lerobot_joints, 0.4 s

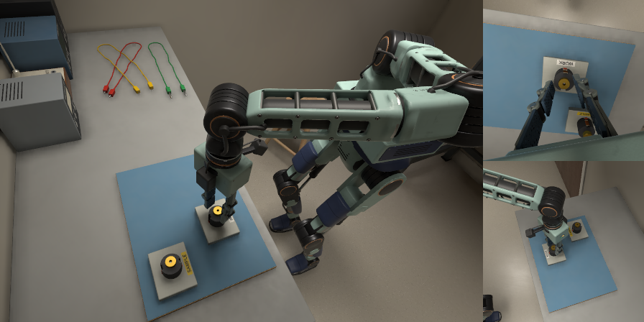R joints -65 73 -80 90 -107 -80 128, 539 205 84, 0 0 -100, -51 86 0, 40. Torso joints 403. Camera 642 518 645, -26 -59 -76, -96 27 12
{"j1.pos": -65.4, "j2.pos": 73.4, "j3.pos": -79.5, "j4.pos": 89.9, "j5.pos": -107.0, "j6.pos": -80.0, "j7.pos": 127.6, "grip.pos": 29, "t1.pos": 402.9}

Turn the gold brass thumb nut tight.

{"j1.pos": -65.8, "j2.pos": 71.4, "j3.pos": -81.1, "j4.pos": 89.7, "j5.pos": -108.8, "j6.pos": -81.7, "j7.pos": 127.9, "grip.pos": 29, "t1.pos": 402.9}
